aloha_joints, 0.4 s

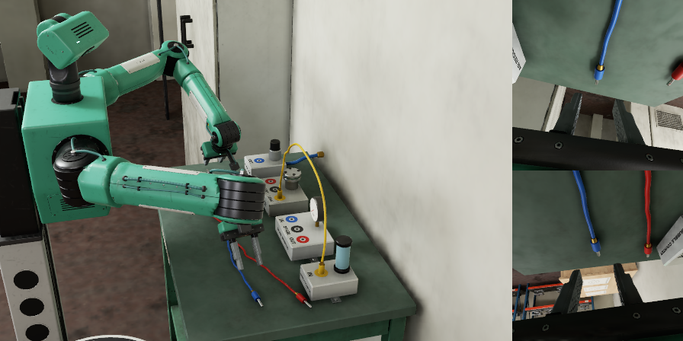R joints 97 38 -121 122 -109 105 -11, 467 -287 85, 9 -65 -75, 99 13 1, 42. L joints 95 41 -118 113 -102 106 -8, 485 316 83, -11 64 -76, -99 -16 1, 42. Torso joints 669. Base. Camera 151 -1611 1103, 21 85 -48, 97 -25 0
[1.661, 0.715, -2.061, 1.975, -1.777, 1.847, -0.136, 0.39, 1.690, 0.656, -2.114, 2.128, -1.900, 1.826, -0.193, 0.39, 0.669, 0.000, 0.000, 0.000]

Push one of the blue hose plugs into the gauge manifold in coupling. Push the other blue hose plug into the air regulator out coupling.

[1.621, 0.723, -2.081, 1.952, -1.819, 1.814, -0.137, 0.39, 1.657, 0.681, -2.150, 2.110, -1.968, 1.783, -0.219, 0.39, 0.669, 0.000, 0.000, 0.000]
